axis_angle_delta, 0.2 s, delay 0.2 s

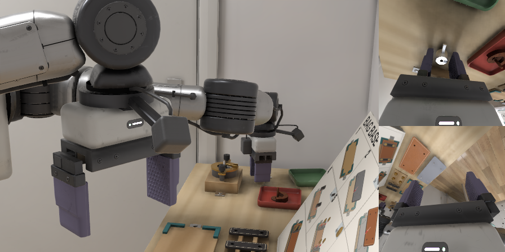R 582 38 268, 0 0 -100, 0 -100 0, 94. L 196 735 25, 0 0 -100, 80 -60 0, 36. Base. Camera 979 -241 473, -71 66 -25, 68 73 0

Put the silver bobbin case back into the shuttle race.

right position: 0.0 0.0 0.0
left position: 0.0 0.0 0.0; rotation: -0.01 0.28 -0.96 0.1; gripper: 0.0
base: 0.0 0.0 0.0
